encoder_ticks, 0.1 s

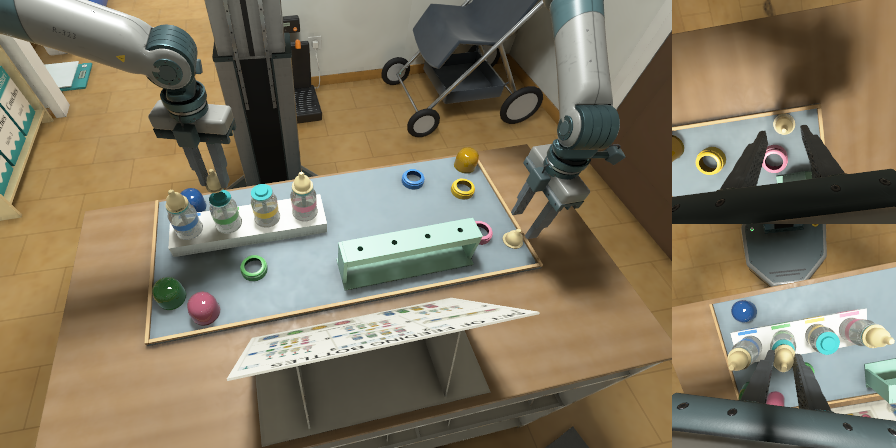R joints 96 20 -118 112 86 -63 -75, 515 -59 188, 0 0 -100, 24 97 0, 31. L joints 79 57 -112 64 99 -59 -80, 619 590 83, 0 0 -100, 100 8 0, 54. Torso joints 876. Base. Camera 1077 115 764, -59 8 -80, 12 99 1
3144,2281,701,3318,3021,1328,1194,31,2950,2701,774,2778,3171,1371,1138,54,876,0,0,2048

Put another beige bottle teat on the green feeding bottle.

3137,2280,698,3314,3013,1331,1195,29,2939,2695,775,2766,3175,1379,1133,54,875,0,0,2048
